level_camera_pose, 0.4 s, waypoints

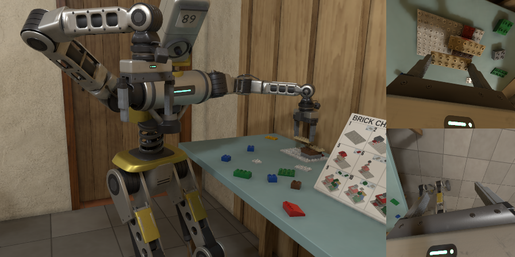R -103 153 803, 0 100 0, -74 0 -67, 110. L 504 400 1558, 0 100 0, 42 0 -91, 89. Base. Camera 497, 0 23 97, 100 -1 0
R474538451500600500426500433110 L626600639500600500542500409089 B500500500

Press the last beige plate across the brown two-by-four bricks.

L630603632500600500539500408079
